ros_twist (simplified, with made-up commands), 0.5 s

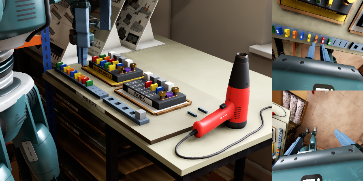R 404 -300 1249, 0 0 -100, 0 -100 0, 110. L 65 460 893, -1 -1 -100, 78 -63 0, 18. Base. Camera 701 -1093 1491, -24 89 -40, 96 26 1

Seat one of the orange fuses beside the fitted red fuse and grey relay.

right_twist: {linear: {x: 0.000, y: 0.000, z: 0.000}, angular: {x: 0.00, y: 0.00, z: 0.00}}
right_gripper: {position: 0.110}
left_twist: {linear: {x: -0.013, y: 0.002, z: -0.065}, angular: {x: 0.00, y: 0.00, z: 0.00}}
left_gripper: {position: 0.018}
cmd_vel: {linear: {x: 0.000, y: 0.000}, angular: {z: 0.000}}
